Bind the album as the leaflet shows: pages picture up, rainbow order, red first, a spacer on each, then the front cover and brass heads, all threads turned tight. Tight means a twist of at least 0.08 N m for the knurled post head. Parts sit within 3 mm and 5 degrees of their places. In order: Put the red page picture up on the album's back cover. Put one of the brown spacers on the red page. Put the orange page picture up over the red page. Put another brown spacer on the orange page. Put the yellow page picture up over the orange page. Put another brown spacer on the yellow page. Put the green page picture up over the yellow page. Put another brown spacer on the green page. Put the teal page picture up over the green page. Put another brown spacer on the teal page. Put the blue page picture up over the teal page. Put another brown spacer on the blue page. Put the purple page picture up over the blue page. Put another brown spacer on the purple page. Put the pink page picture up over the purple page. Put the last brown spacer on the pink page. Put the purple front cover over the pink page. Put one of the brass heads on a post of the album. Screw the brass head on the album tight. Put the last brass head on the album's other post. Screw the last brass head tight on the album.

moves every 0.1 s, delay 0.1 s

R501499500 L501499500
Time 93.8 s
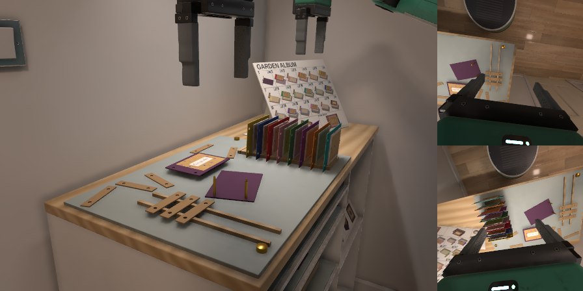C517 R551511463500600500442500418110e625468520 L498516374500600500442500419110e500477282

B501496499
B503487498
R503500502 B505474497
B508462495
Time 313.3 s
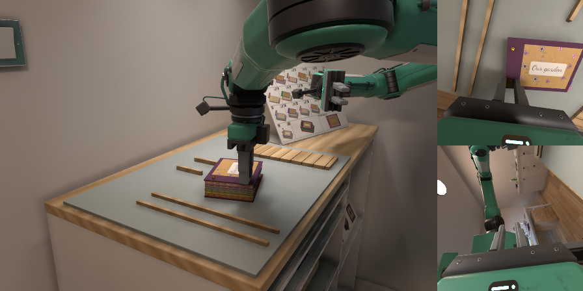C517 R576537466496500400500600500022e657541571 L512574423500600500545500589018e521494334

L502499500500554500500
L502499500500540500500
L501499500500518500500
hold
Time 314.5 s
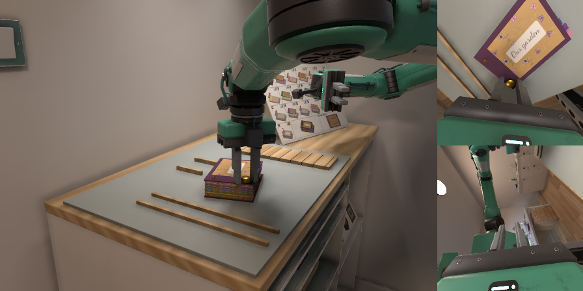C517 R576537466496500400500600500022e657541571 L512574423500600500595500532027e521494334

L501499500500456500500
L501499500500448500500
L502499500500447500500e499500501
L502499500500447500500
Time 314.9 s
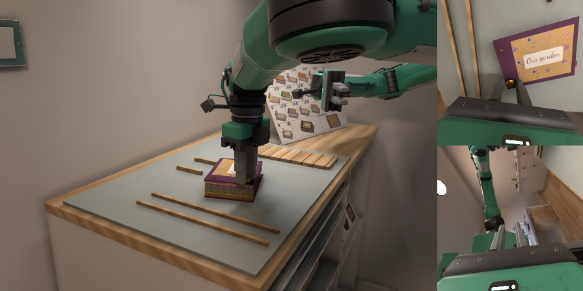C517 R576537466496500400500600500022e657541571 L513574423500600500556500583027e521494334

L501499501500447501500
L501499500500447501500e499499501
L501499500500447500500
L501498500500447500500
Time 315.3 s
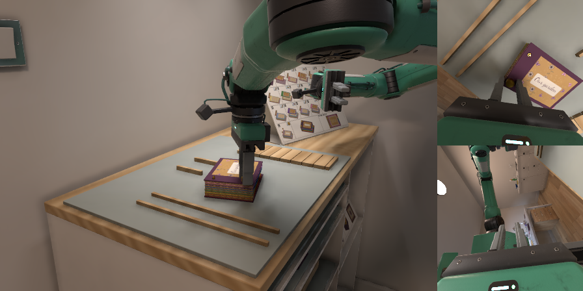C517 R576536466496500400500600500022e657541571 L513574423500600500478500598027e521494334

L501499500500447500500e499499501
L502499500500447500500
L502498500500447500500
L501499500500447500500e499499501
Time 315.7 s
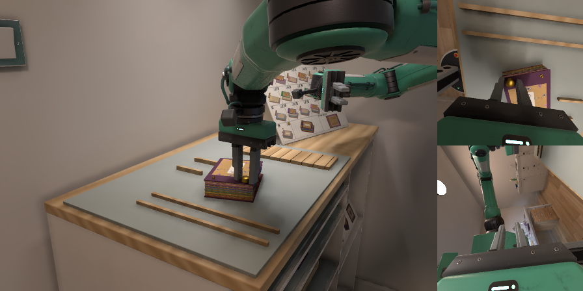C517 R576537466496500400500600500022e657541571 L513574424500600500414500552027e521494334

L501499500500447501500
L501499500500447501500
L502499500500447500500e499500501
L501499500500447500500
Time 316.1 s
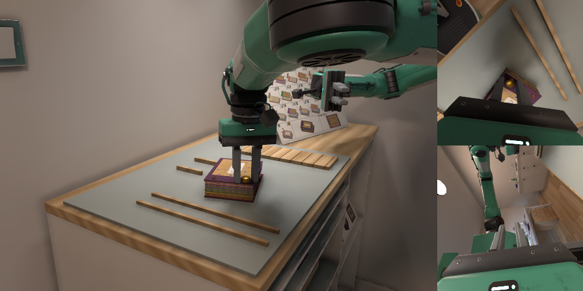C517 R576537466496500400500600500022e657541571 L513574423499600500403500474027e521495334

L501498500500446500500
L502499500500447500500e499499501
L501499500501448500500
L501498501501447501500
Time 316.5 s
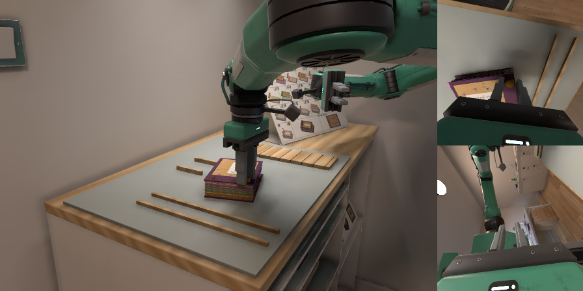C517 R576537465496500400500600500022e657541571 L513574423500600500452500412027e521495334

L502499500500447500500e498498504
L502499500500447500500
L501498500500446500500
L501499500500446500500
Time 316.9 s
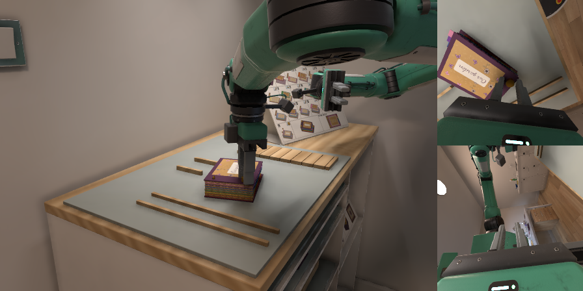C517 R576537466496500400500600500022e657541571 L513574423500600500531500405027e521494334

L501499500500450501500e499499501
L501499500500464501500
L501498500500480500500
L502499500500491500500
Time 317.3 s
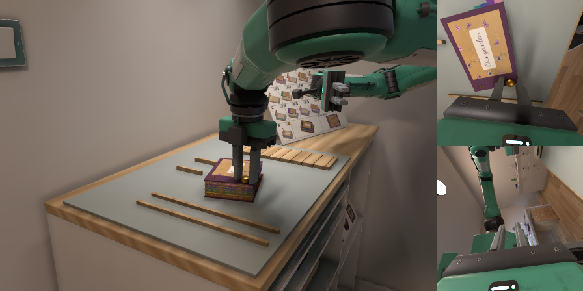C517 R576537466496500400500600500022e657541571 L512574423500600500581500442027e521495334

L502499500
hold
hold
L501499500500500500473
hold
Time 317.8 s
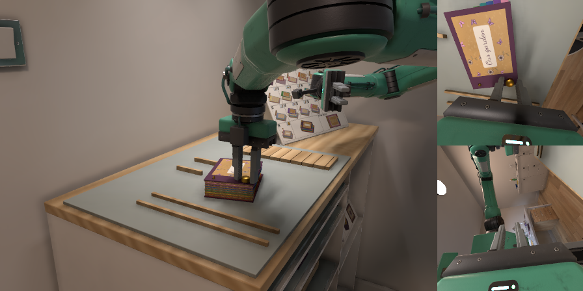C517 R576537465496500400500600500022e657541571 L513574423500600500584500446027e521495334

hold
hold
L501499500500505500500
L502499501500525500500
